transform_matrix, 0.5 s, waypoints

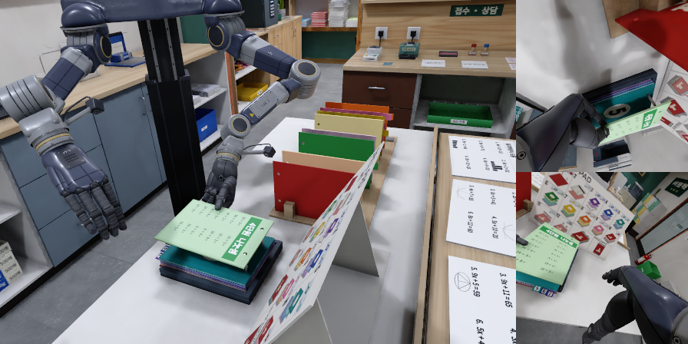R 710 -160 188, 0 0 -100, 81 58 0, 96, tips 15 -12 123, 21 106 124, 4 106 125, -13 107 122, -28 104 102. L 620 62 89, 91 -41 3, 4 17 99, 0, tips 15 -41 124, 16 -53 125, 7 -45 63, -10 -43 56, -22 -42 51. Base. Camera 1318 5 562, -85 19 -48, 25 97 -6
right matrix: -0.583 0.813 -0.003 0.710 0.813 0.583 0.002 -0.160 0.003 -0.001 -1.000 0.188; gripper: 0.096; thumb: 0.015 -0.012 0.123; index: 0.021 0.106 0.124; middle: 0.004 0.106 0.125; ring: -0.013 0.107 0.122; little: -0.028 0.104 0.102
left matrix: 0.405 0.040 0.914 0.620 0.899 0.167 -0.406 0.062 -0.169 0.985 0.031 0.089; gripper: 0.000; thumb: 0.015 -0.041 0.124; index: 0.016 -0.053 0.125; middle: 0.007 -0.045 0.063; ring: -0.010 -0.043 0.056; little: -0.022 -0.042 0.051
base: 0.000 0.000 0.000

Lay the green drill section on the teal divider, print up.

right matrix: -0.583 0.813 -0.003 0.710 0.813 0.583 0.001 -0.160 0.003 -0.002 -1.000 0.188
left matrix: 0.404 0.084 0.911 0.620 0.898 0.154 -0.413 0.062 -0.175 0.984 -0.013 0.069; thumb: 0.020 -0.069 0.110; index: 0.022 -0.026 0.110; ring: -0.011 -0.042 0.056; little: -0.021 -0.042 0.051
